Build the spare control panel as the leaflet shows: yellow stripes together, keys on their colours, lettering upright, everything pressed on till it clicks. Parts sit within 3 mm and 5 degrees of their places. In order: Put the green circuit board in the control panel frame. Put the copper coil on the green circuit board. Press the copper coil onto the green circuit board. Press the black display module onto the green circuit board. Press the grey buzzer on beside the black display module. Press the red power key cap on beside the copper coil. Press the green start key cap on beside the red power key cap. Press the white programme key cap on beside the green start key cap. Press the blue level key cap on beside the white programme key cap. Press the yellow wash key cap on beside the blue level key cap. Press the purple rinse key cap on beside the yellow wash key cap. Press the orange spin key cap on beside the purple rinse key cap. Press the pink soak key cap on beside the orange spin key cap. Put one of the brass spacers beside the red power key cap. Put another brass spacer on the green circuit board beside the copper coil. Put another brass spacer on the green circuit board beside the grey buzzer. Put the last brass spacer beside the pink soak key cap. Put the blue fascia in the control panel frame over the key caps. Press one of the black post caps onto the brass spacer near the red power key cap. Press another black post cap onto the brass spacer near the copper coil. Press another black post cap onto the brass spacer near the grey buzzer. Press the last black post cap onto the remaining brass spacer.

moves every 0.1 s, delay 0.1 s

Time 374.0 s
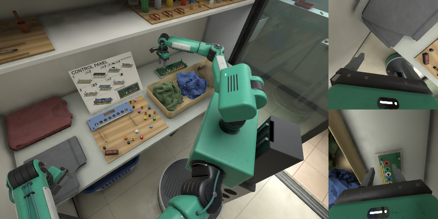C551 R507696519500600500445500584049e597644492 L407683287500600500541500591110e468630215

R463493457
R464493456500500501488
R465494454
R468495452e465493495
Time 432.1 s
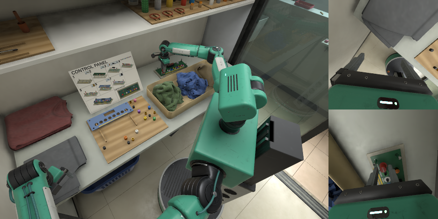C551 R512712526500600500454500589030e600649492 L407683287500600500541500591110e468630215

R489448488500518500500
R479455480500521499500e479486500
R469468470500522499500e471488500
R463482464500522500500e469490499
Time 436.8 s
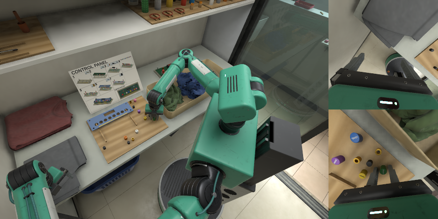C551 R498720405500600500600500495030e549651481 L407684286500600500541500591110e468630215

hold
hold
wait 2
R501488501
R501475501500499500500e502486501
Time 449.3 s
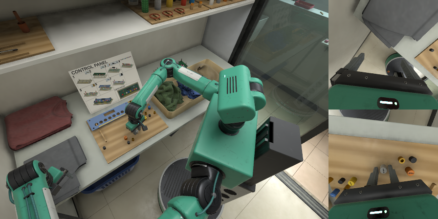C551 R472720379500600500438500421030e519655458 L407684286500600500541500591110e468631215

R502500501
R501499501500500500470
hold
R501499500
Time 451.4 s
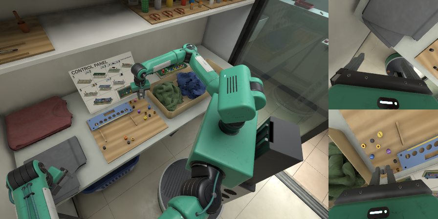C551 R476693430500600500405500467019e552642482 L407683286500600500541500591110e468631215

R509490556500516500500
R510491556500516500500
R511492556501516500500
R512493556501516500500e524496506
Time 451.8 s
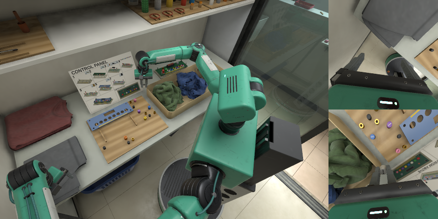C551 R479690454500600499400500490019e565643488 L407683287500600500541500591110e468631215

R513494555501516500500
R516495554500516500500
R519497553500516500500
R522499553500516500500
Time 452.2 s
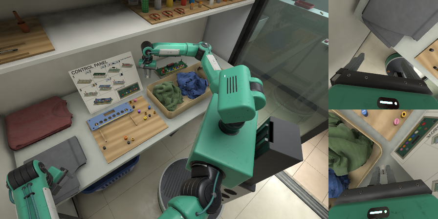C551 R485688477500600499401500513019e576642490 L407683287500600500541500591110e468631215

R525499551501516500500
R528499550501516500500
R532499548501516500500
R534500546500516500500e525501501
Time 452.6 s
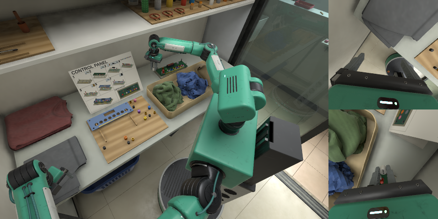C551 R495688499500600500407500536019e586644492 L407683287500600500541500591110e468631215

R536500544500516500500e525498500
R537499543501516499500e524500499
R539498542501516499500
R538500540500516500500
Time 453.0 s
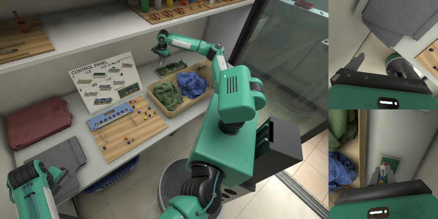C551 R510688517500600500418500557019e598644492 L407683287500600500541500591110e468631215

R536511537500516500500
R531525532501516500500
R522538522501516500500
R512544512501515500500
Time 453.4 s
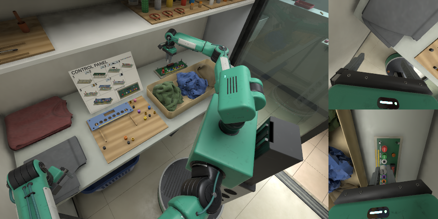C551 R523695532500600500433500574019e606647491 L407683287500600500541500591110e468631215

R506538504500511500500
R503527501500508500500
R501513499
R500504499
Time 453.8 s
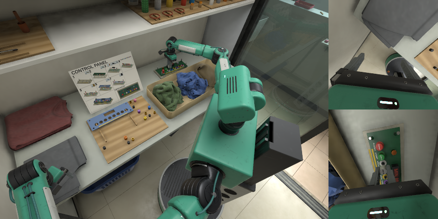C551 R525709535500600500445500584019e608650491 L407683287500600500541500591110e468631215

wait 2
R501498499
hold
R501498498
R500498497
R500498498
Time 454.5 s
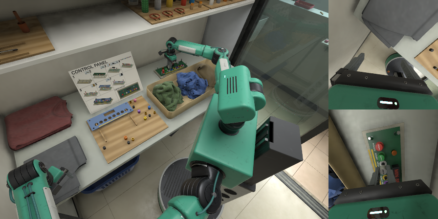C551 R525710534500600500445500584019e608650491 L407683287500600500541500591110e468631215

hold
hold
R500503499500501500500
R500508499
R500509499
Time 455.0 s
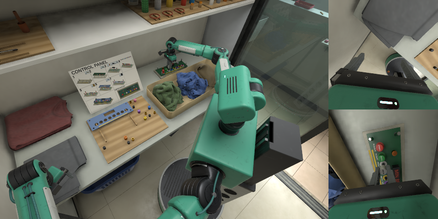C551 R525710534500600500445500584019e608650491 L407683287500600500541500591110e468631215

R501506500
R501505499
R501506499
R501507499
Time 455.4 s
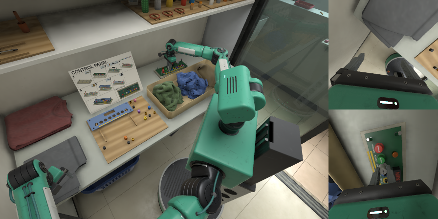C551 R525714534500600500446500584019e608651491 L407683287500600500541500591110e468631215

R501507499
R501506499
R500506499
R500507499
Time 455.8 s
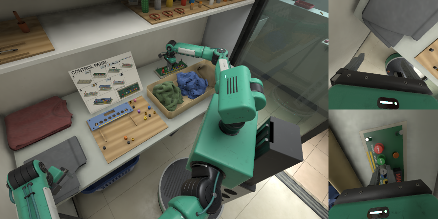C551 R525715534500600500446500584019e608652491 L407683287500600500541500591110e468631215

R501506499
R501504499e498497501
R501501499
R500498499
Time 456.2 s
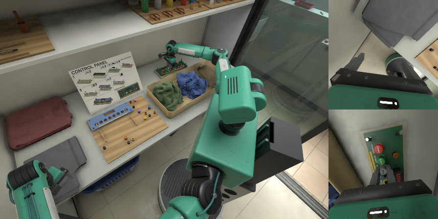C551 R525715534500600500446500584019e608651491 L407683287500600500541500591110e468631215

R500495499
hold
hold
hold
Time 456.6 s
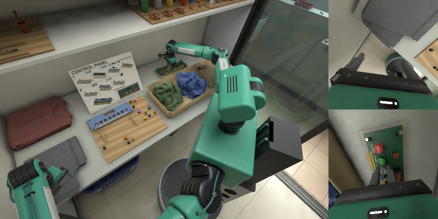C551 R525715534500600499446501584019e608650491 L407683287500600500541500591110e468631215

R501499498
R500501499501500500511
R500501499
R501500499500500500500
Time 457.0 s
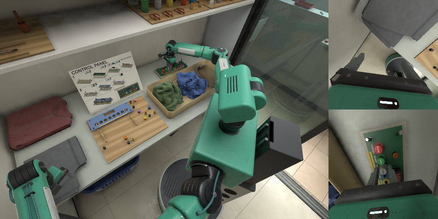C551 R525715534500600500446500584030e608651491 L407683287500600500541500591110e468631215

hold
R501497499
R501486499
R499474498
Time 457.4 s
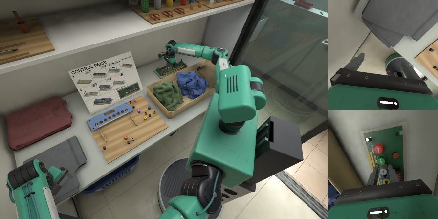C551 R525715534500600500446500584030e608651491 L407683287500600500541500591110e468631215

R491465491500502500500
R481464482500503500500
R470472471500504500500
R462482464500504500500
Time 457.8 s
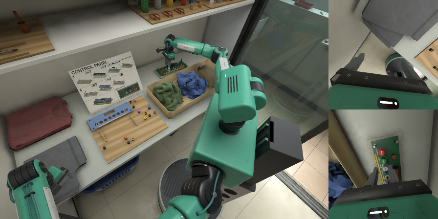C551 R520701529500600500448500586030e606648492 L407683287500600500541500591110e468631215

R458489461500505500500
R458491461500505500500e466493501
R459492460500505500500
R459491459500505500500
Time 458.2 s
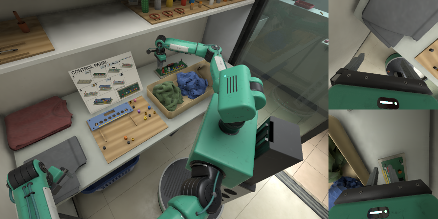C551 R502697514500600500454500589030e595647492 L407683287500600500541500591110e468631215

R460492458500505500500
R462493457500504500500
R465494455500504501500
R468495453500505501500
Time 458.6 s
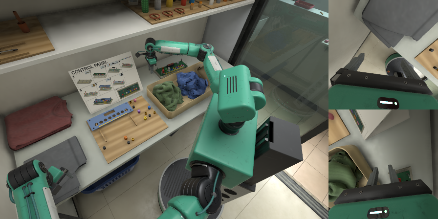C551 R486694496501600500460500592030e581645491 L407683287500600500541500591110e468631215

R473496450500505500500e468494493
R479497447500505500500
R489498444500505500500
R499499443500505500500
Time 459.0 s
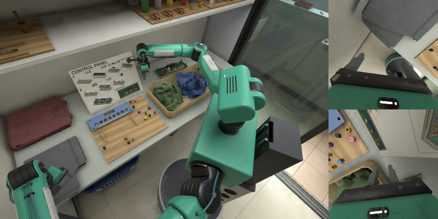C551 R476693477500600500467500594030e569643489 L407683287500600500541500591110e468631215

R508499444500505501500
R514499444499505501500
R519499445499504500500
R521501446499504500500e494496498
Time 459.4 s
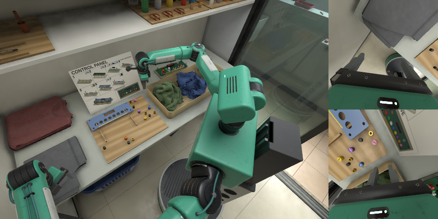C551 R479693451500600500474500597030e565643488 L407683287500600500541500591110e468631215

R522508450500505500500
R521518455500505500500
R516533467499505499500
R509542480499504500500
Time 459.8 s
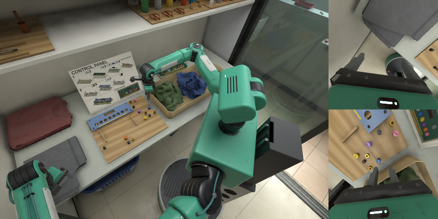C551 R486697433500600501480499598030e562642487 L407683286500600500541500591110e468631215

R505540492499503500500
R503529497499502500500
R502514500500502500500
R501504500
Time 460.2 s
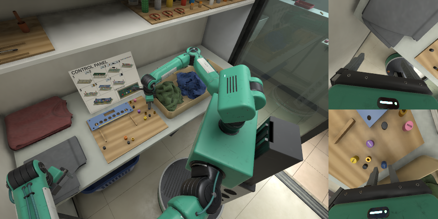C551 R489713427500600500485500599030e560650486 L407683287500600500541500591110e468631215

hold
hold
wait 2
R502500501
hold
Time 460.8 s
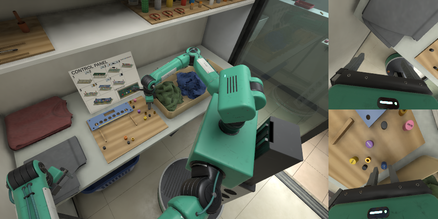C551 R488714427500600500486500599030e560650486 L407683287500600500541500591110e468631215

hold
hold
R501505502
R501510503
R501513502
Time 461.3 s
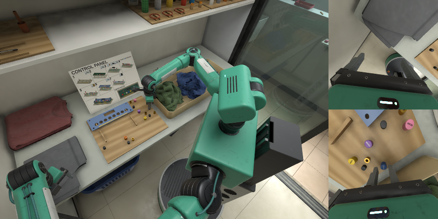C551 R489715428500600500486500599030e561651486 L407683286500600500541500591110e468631215

R501512500
R501509500
R501506500
Re499499500
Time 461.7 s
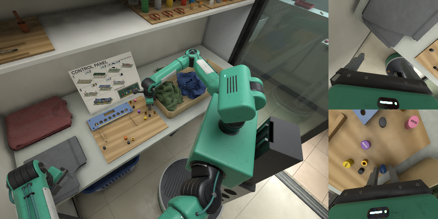C551 R489720428500600500486500599030e560653486 L407683287500600500541500591110e468631215

hold
hold
R501499500500499500470
hold
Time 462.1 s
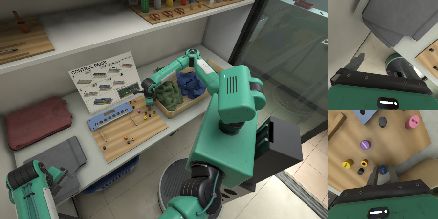C551 R489720428500600500486500599030e560653486 L407683286500600500541500591110e468631215

hold
hold
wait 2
R501488500
R501474500500502500500
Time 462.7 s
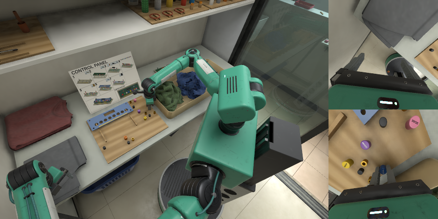C551 R489720428500600500485500599019e560653486 L407683287500600500541500591110e468631215

R500459502500510500500
R499451505500518500500
R496448513500524500500e505477501
R493452523500527500500e507477501
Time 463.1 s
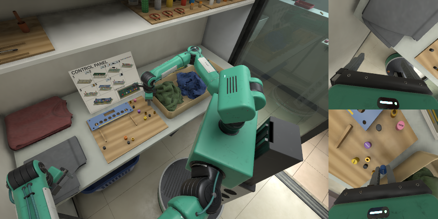C551 R488706429500600500498500600019e562647487 L407683287500600500541500591110e468631215

R489463535500528500500
R486477545500527500500
R484489551500527500500
R484496554501527500500
